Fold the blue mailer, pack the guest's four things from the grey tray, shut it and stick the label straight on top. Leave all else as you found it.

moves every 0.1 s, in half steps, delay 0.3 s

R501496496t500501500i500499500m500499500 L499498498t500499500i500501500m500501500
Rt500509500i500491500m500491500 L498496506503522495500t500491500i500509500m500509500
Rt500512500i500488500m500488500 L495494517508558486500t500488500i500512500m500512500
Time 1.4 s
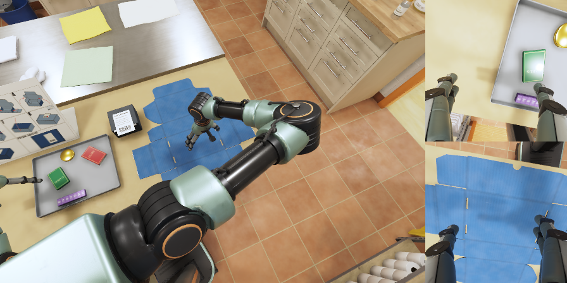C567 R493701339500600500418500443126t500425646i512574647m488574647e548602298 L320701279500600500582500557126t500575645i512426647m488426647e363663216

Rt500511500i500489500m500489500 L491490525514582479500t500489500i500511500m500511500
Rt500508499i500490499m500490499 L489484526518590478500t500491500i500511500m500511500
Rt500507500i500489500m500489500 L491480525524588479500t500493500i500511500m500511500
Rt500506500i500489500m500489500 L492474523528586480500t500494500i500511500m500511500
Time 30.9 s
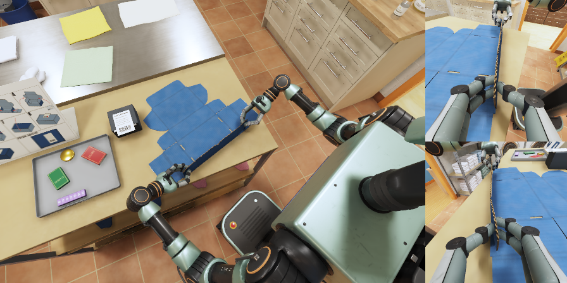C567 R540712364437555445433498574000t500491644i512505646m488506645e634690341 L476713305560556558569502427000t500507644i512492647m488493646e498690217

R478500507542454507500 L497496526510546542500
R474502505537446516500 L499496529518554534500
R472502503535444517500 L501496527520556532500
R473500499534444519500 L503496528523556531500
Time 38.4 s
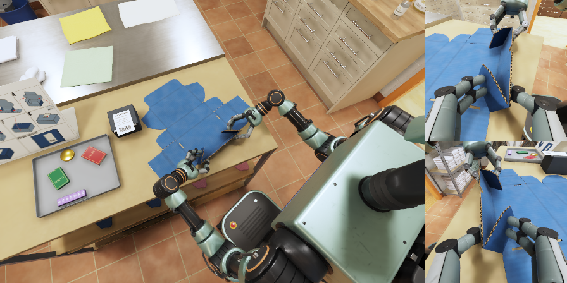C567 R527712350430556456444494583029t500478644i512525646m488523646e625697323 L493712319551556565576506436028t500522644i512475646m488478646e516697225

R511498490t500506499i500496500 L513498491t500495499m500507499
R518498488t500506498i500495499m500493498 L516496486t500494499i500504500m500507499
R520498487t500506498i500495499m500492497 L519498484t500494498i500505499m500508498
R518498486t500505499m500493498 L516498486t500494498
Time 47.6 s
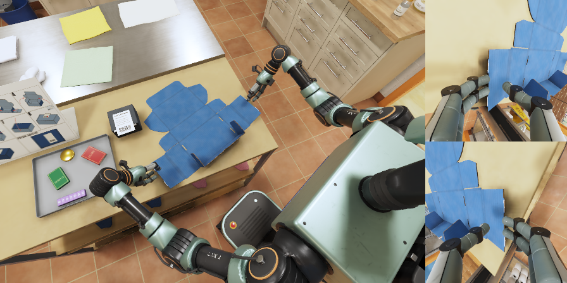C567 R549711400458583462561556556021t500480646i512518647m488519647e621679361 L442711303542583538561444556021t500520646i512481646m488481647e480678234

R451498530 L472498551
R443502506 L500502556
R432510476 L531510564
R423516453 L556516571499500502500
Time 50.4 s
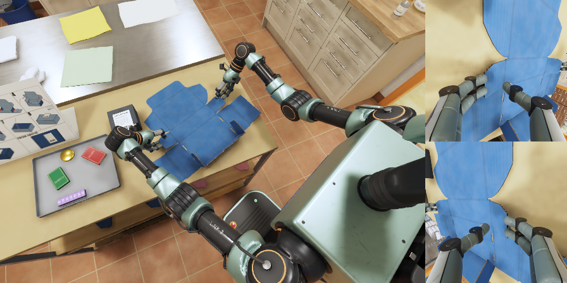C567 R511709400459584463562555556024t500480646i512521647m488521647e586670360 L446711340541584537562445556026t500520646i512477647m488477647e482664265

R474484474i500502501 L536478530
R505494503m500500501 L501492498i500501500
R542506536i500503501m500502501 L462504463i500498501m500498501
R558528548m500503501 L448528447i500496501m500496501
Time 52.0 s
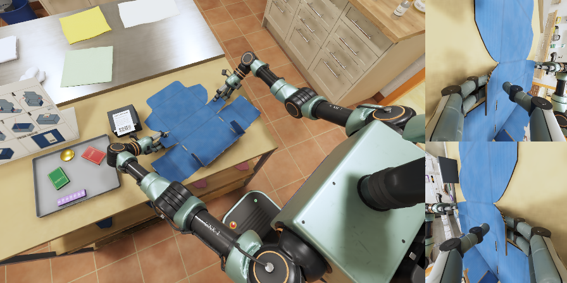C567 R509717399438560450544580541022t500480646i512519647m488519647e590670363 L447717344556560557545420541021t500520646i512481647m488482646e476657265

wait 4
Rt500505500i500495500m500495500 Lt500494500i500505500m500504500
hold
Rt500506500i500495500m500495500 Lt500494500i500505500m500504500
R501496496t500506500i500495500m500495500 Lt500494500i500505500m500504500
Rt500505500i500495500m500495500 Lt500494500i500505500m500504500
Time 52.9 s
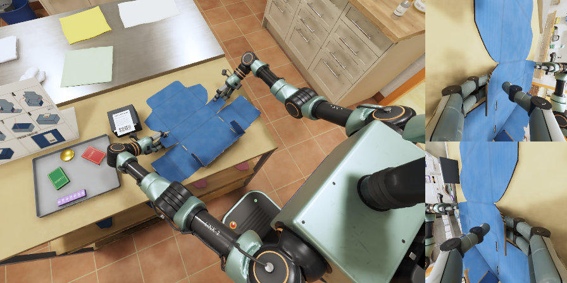C567 R509717399437560450545580541018t500482646i512517647m488517647e590670363 L447717344555560557545420541017t500517646i512483647m488483646e476657265

Rt500505500i500495500m500495500 Lt500494500i500505500m500504500
Rt500505500i500495500m500495500 Lt500494500i500506500m500504500
Rt500505500i500495500m500494500 Li500506500m500504501
R503496497502500501500t500504500i500494500m500494500 L505494497501500502500t500499499i500501499m500504500
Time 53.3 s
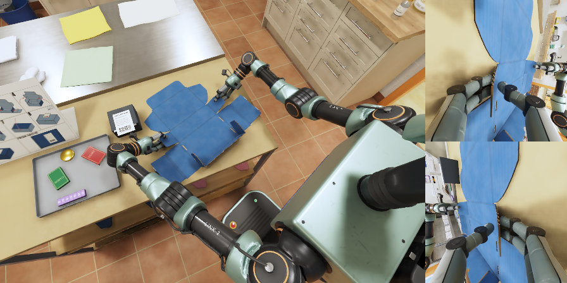C567 R509717399438560450545580541006t500489646i512512647m488512647e590670362 L447717344555560557545420541005t500510646i512488647m488487646e476657265

R504494493510500503500t500505498i500496498m500496498 L509492496504500509500t500495498i500504498m500502499
R504492491515498506500t500514492i500490494m500490494 L514490493507500514500t500486493i500511495m500509496
R507488489517498507500t500523486i500483491m500484491 L515488490508500517500t500477487i500518491m500515492
R506486491517500507500t500524485i500480490m500482491 L512488493508500517500t500475485i500522490m500518491
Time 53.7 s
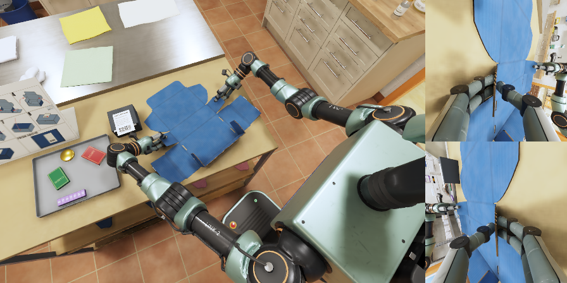C567 R509717399437561451544579542000t500491647i512508648m488508648e590670362 L447717344555561558546421540001t500508646i512490647m488491647e477658264

R504490491517500507500i500480490m500482491 L510490494508500517500i500522489
R504490491516500508500 L510490494510500517500
R509488488524496519500 L513490491521504522500
R515486483531490531500 L517488484534510528500
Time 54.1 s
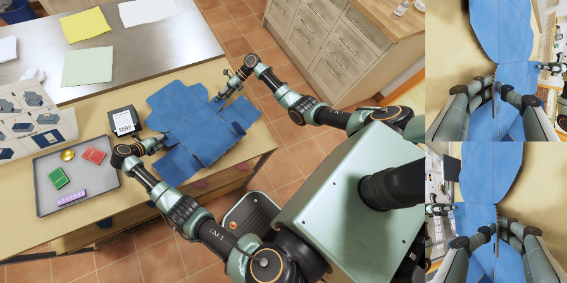C567 R510715397435564458541575552000t500494645i512509647m488507646e595677358 L449715343547564561555425536000t500505645i512490647m488492646e483672257

R521488483534484542500 L518490478544516530500
R521492485531478546500i500478489m500484492 L515492475549522527500
R520498489530472543500 L509498480545530526500i500524488m500514493
R517500492529464539500 L505502483541536525500
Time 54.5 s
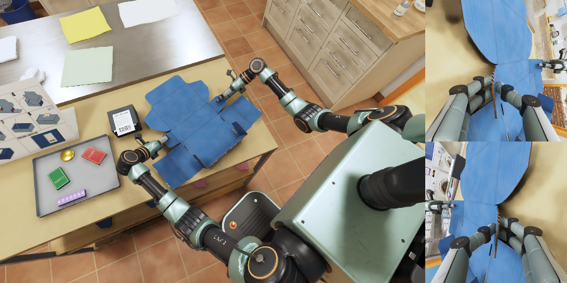C567 R512713395427560467527569567000t500494645i512510647m488506646e603683353 L451713341539560570569431521000t500505645i512489647m488493645e489680250

R514502495530458535500i500475487m500487493 L502502486538542527500i500527487m500512494
R512502495531456533500 L502502486536544530500
R512502495534456530500i500476488m500489494 L503502488531544533500
R509502496537456526500 L504500491528544534500
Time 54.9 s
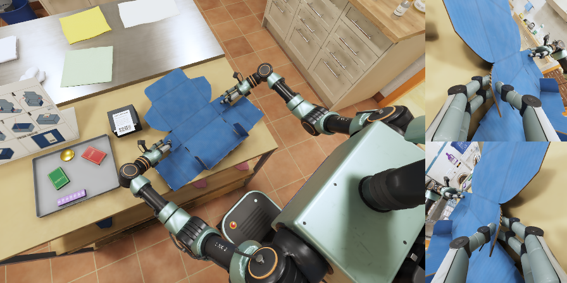C567 R515712393419545461492556582000t500493645i512511647m488504645e611685352 L453713337546544577581443485000t500505645i512487647m488495645e490683242

R507500496539458523500i500475488m500489495 L504500493527542538500
R505500495541460523500 L503500495527540540500
R505500495543464524500 L503500495526536542500t500478487i500528486m500513493
R505498495547468525500 L504498493528530544500
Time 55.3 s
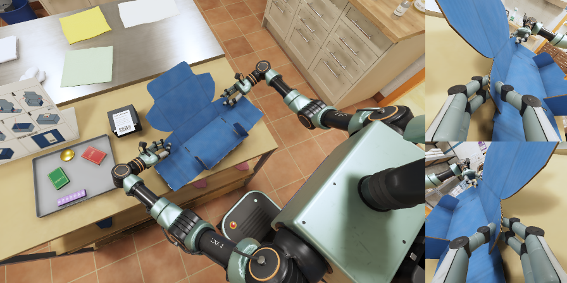C567 R518713393425539447457531585000t500493645i512511647m488504645e606681357 L454713334559540570581469450000t500505645i512487648m488494645e484678247

R506498493549472525500t500521488i500473487m500486493 L506498491530528545500t500481489m500516492
R506496493549474527500 L506498491531526546500
R508496494548474529500 L506496493533526546500
R508496494548474529500 L506498491533524546500
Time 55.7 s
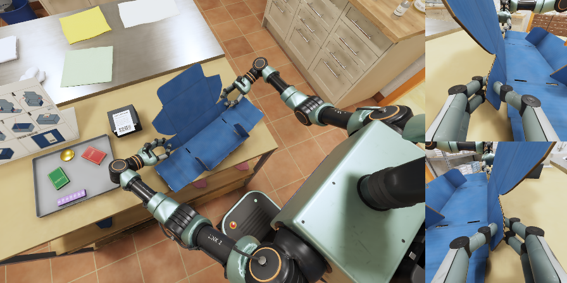C567 R518713392431544443435496576000t500495644i512512647m488505646e602678359 L454714334563544564570504429000t500503644i512487648m488492646e482674251

R508496492551476528500 L506498491531524547500m500518490
R509498488551478528500 L509500488531522547500
R510500486551482528500 L511502488531518547500
R509500488551484526500 L509504488530516549500
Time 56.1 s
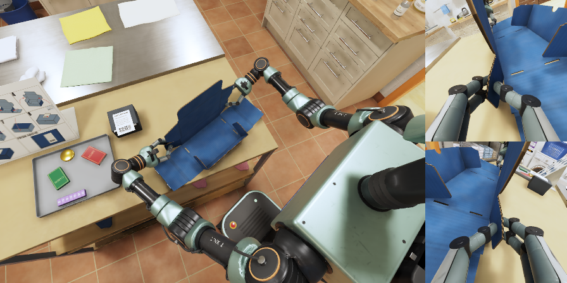C567 R519713391431549446427458555000t500494644i512511647m488506647e605680357 L456713333559549564548542423000t500503644i512488648m488491647e484677248

R507500487553484526500t500521488m500484491 L509506488528514551500
R507502487553486526500 L511508490528514551500
R507500489537490518500 L510502494520510534500
Ri500477488 L505500495509504515500
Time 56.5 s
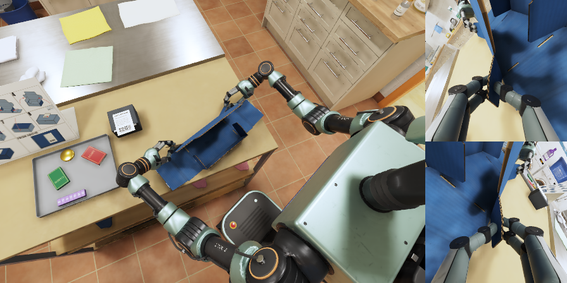C567 R521713388428553456433430524000t500494644i512510647m488506647e611685352 L458713331550553568518570431000t500503644i512488648m488491647e489683242

hold
hold
hold
hold
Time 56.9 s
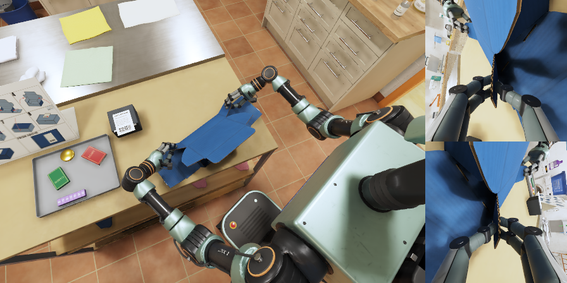C567 R522713387425554463440420505000t500494645i512509647m488506647e617688348 L459714330544555572500580440000t500504645i512489647m488491646e494687236

R499498504479506486500 L498498501485494479500
R496496507455512474500t500519489i500479489m500486492 L493496504470488457500t500483491i500523489m500516492
R493496511447514467500t500517491i500481490m500487493 L490496508464486449500t500485492i500521490m500515492
R493498511447514467500t500516492i500482491m500488494 L490498506464486449500t500486493m500514493
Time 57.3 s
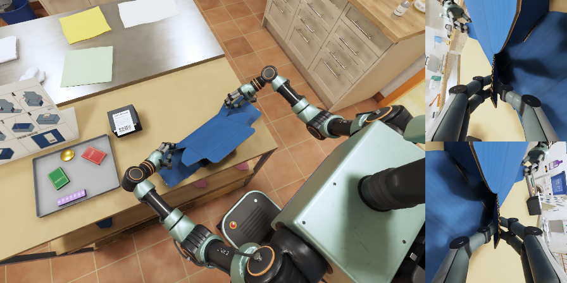C567 R522714387425554462439421506000t500494645i512509647m488506647e617688348 L459714330544555571501579439000t500504645i512489647m488491646e494687236

R496498509447516467500t500515493i500483492 L490500506464484449500t500487494i500520490m500513493
R496498507445520467500t500514493i500484492 L493500504462480449500t500488494m500512494
R497498505448524468500m500489495 L495500505463478453500i500519491
R497498503453528467500t500513493i500485493 L495500503464472455500t500488494m500511495
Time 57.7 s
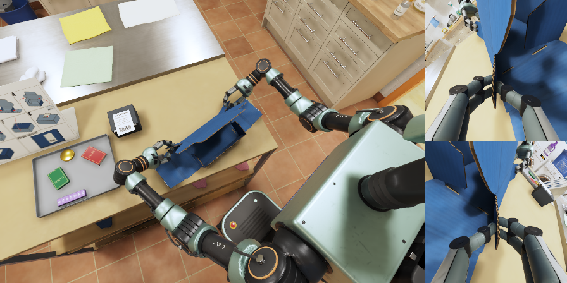C567 R521713389433553448426446540000t500494645i512509646m488507646e608683354 L457713331558553562534554423000t500505645i512490647m488491646e487681244

R501498496463538469500 L502500499467462467500i500518491
R505496489472548472500t500513494 L510498492469450475500
R509496480482556473500i500486493 L520498487471444484500t500488495
R509496473486560476500 L527498484474442489500i500517492
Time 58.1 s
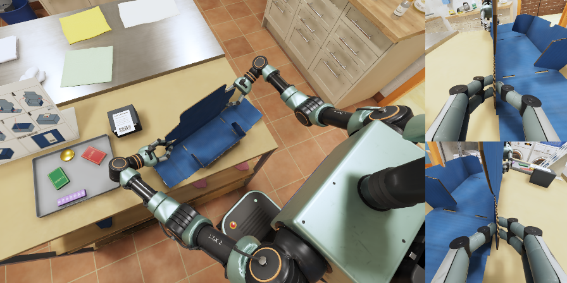C567 R520713391435549442428484567000t500493645i512508646m488508646e603679359 L455713332564548560561516423000t500505645i512490647m488491646e482674251

R507496467491562479500i500487494 L530498487477438492500
R503494464493562480500 L534498490481438495500
R499490463488562482500 L539496494482438489500
R496490462481562485500 L542494499482440483500
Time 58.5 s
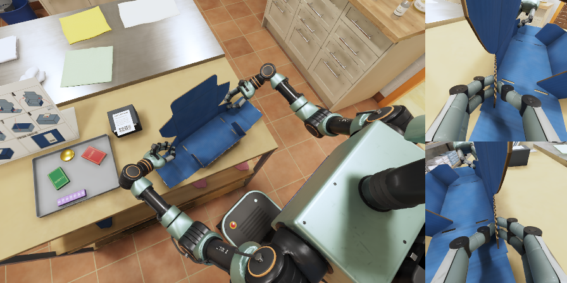C567 R522713388425556464460506592000t500493645i512507646m488508647e615687350 L458713330542556571588495452000t500506646i512491647m488491646e492686238

R490492460475558485500 L540494504482442475500
R485492461468554487500 L539494510483446469500i500514494
R482492466461552490500i500489495 L535496515487448462500
R479494470458548493500 L533498517488452458500
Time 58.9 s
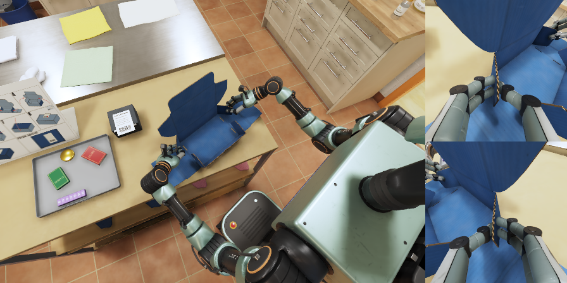C567 R522712381423564492505518598000t500492645i512507646m488508647e623694335 L465712330515564576598482496000t500506646i512492646m488491646e507694230

R478496474455546497500 L530500518491454454500
R476496475455542498500 L528502518495458455500
R482500481467524500500 L523504514498476468500t500484492i500513495
R489500487483508502500t500517491i500488496 Lt500481490m500514495
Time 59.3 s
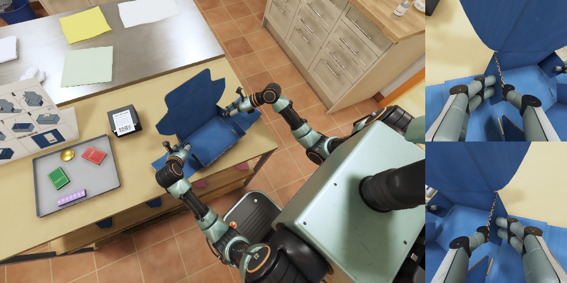C567 R518711375427568501541542581001t500491646i512508645m488510647e616697324 L470711333505568573584458534000t500508647i512492646m488490646e519697235

L513506505503502490500
hold
Li500514495
R499502498505486503500t500510494i500493498m500488495 L505504503503516503500t500489493i500508497m500510496
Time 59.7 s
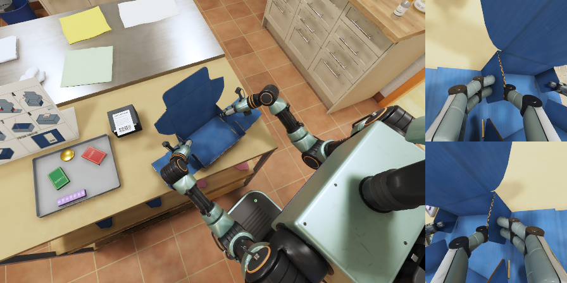C567 R516711374428569504554553565004t500490646i512510646m488514648e611698319 L472711334502569572570448549004t500509647i512490646m488486647e524697240

R503500505518474503500t500493498i500507500m500503497 L498502501504530516500t500506498i500493500m500496499
R504498509522470504500t500480500i500520501m500514499 L492500500505534522500t500521499i500481501m500484500
R507496512522472504500i500521501m500519499 L488496497507530522500t500521500i500479501m500482500
R513496514524476502500t500480501i500518501m500520500 L486496490505524522500t500521500i500480500m500481500
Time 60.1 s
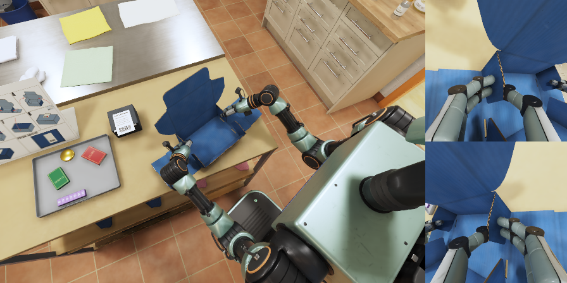C567 R516711374428570504551549570003t500491646i512510646m488514648e611698319 L472711334503570572575451545003t500508646i512490646m488487647e523697240

R515496514525476500500t500490500i500509500m500515499 L485496486504524524500t500510500i500491500m500486499
R514498516525476500500i500503500m500504500 L483496487504524524500m500495500
R513500522523478500500m500499500 L478498490503522521500m500501500
R526500527499492502500m500496500 L469500477502506501500
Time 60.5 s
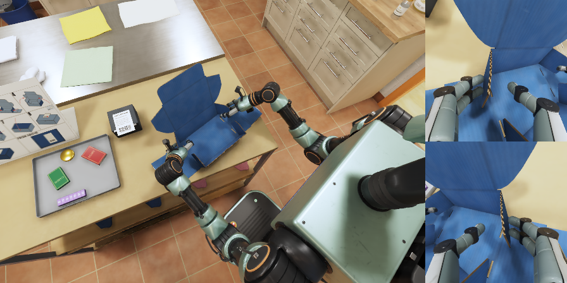C567 R518711377427568502536536586044t500470646i512530647m488532646e614697324 L469711334506569572589464527045t500531646i512469646m488468646e519697237

R541498533474510505500 L461498461503490474500m500503500
R548496537477498510500 L458496456509502475500
R542496536502472515500 L460494463515528500500
R531494539524452521500 L458496472522550520500
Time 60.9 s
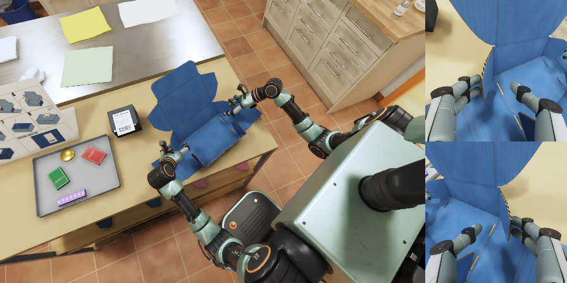C567 R522711382427568498527532591049t500467646i512532647m488533646e619696330 L463711330509568573593469518049t500533646i512468647m488466646e512696233

R522496543531442523500 L455496482525560531500
R510502550531442523500 L452502496525558529500
R500506554529444522500 L447506507526554526500
R495506542522456518500 L456506509520542518500
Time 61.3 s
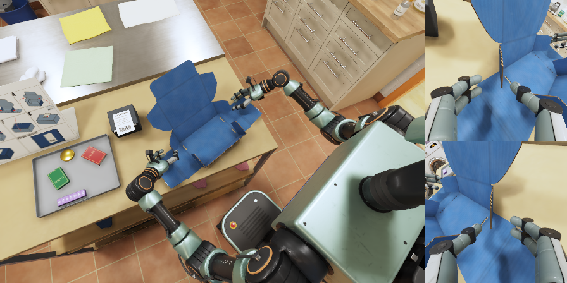C567 R530710390422560484503530595048t500467646i512532647m488532646e632689344 L455710323525560576595470493048t500533646i512468647m488467646e498691224

R497500520 L479502503510522511500
R501498502503494503500
hold
L505496497500500500500
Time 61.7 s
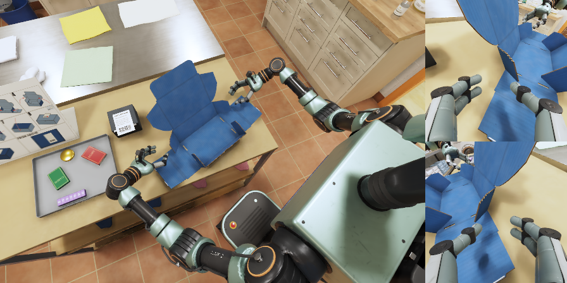C567 R530711400423553466466511593048t500467646i512532647m488532646e623684355 L445711324542553573589488457048t500533646i512468647m488467646e486682233

hold
R498500499
L501500498
hold
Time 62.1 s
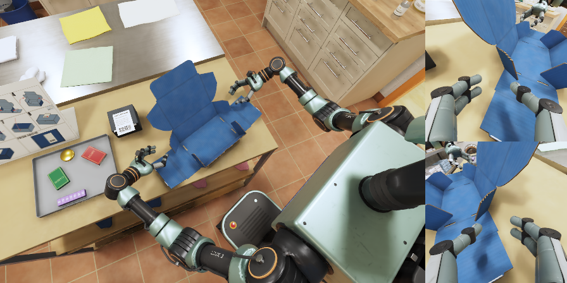C567 R530711399422553466466510593048t500467646i512532647m488532646e622683355 L445711324543553573589490456048t500533646i512468647m488467646e485682234

hold
R501498498
hold
hold
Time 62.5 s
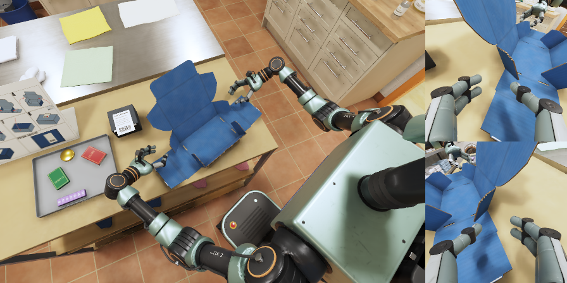C567 R530711400423553466466510593048t500467646i512532647m488532646e622683355 L445711324543553573589489456048t500533646i512468647m488467646e485682234

hold
R487506509492496498500 L492506514498504493500
R472514520487492495500 L484514531493508486500
R463516523483490493500 L483516541492510483500
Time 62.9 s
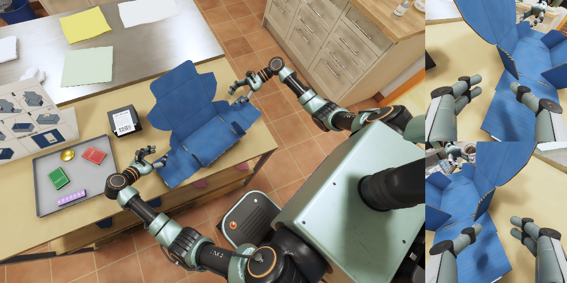C567 R530711400423553466466510593048t500467646i512532647m488532646e622683355 L445711324543553573589489456048t500533646i512468647m488467646e485682234

R465514514485492494500 L490514537493508488500
R474508504491494496500 L497510526496506491500
R480506499492494498500 L501506519496504493500
R480504491494496498500 L511502520498504493500
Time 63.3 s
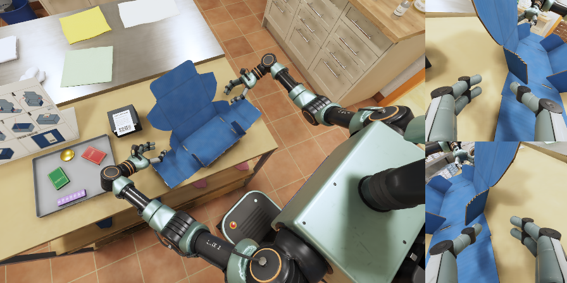C567 R524714403426551456461521590048t500467646i512532647m488532646e610679360 L442714330552551568585479452048t500533646i512468647m488467646e480674245

R472502474496498501500 L529502524499502496500
R471500461497500503500 L545500526503500497500
R477492453497502503500 L553494518
R480486449499502504500 L554484514505498497500
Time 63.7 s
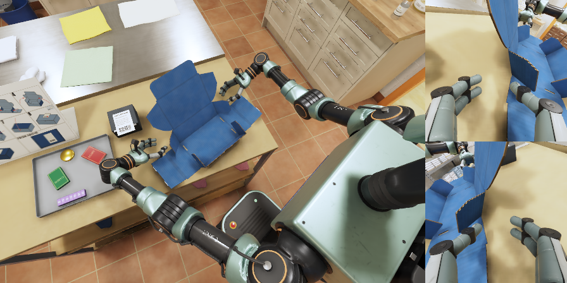C567 R518716402429550451458526587048t500467646i512532647m488532646e600673364 L443716336557549566582473449048t500533646i512468647m488467646e474662256

R480486449498500506500 L552484514505498497500
R473488452497500505500 L551488520505500497500
R466492456 L548492529
R467496467 L538496529502500499500
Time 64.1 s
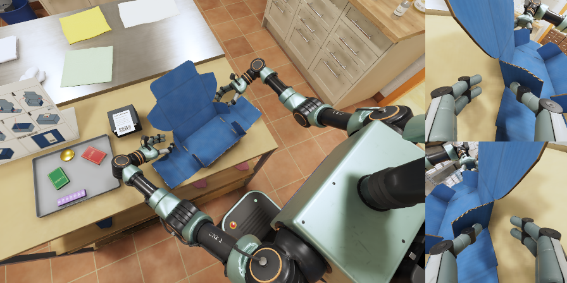C567 R513715393427547450458527587048t500467646i512532647m488532646e601679358 L454715340557547567582473449048t500533646i512468647m488467646e482673254

R480498480 L522498518
hold
hold
Rt500499500
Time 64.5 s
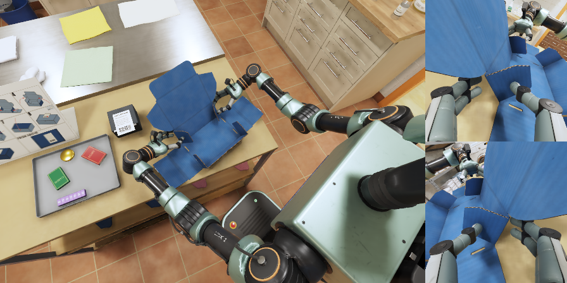C567 R507714385426545449457527586048t500467645i512532647m488532646e599683352 L462714346558545568581473449048t500533646i512468647m488467646e489678254

hold
hold
R502500499 Lt500501500
hold
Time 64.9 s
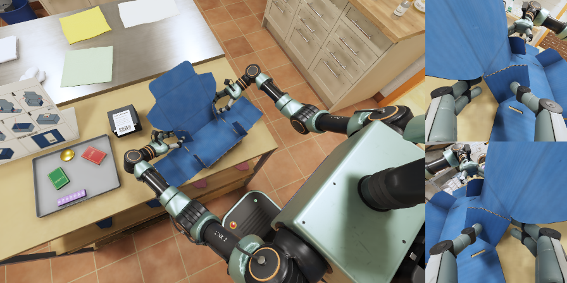C567 R506714385426545449457527586048t500467645i512532647m488532646e599683352 L462714346558545568581473449048t500533646i512468647m488467646e489678255

hold
hold
R503496495497500497500t500506500i500493500m500494500 L513496499497498495500t500493500i500507500m500506500
R505496489493500494500t500512500i500488500m500489500 L521496499494498492500t500488500i500512500m500512500
R502496484t500512500i500488500m500488500 L525496500493500494500t500488500i500512500
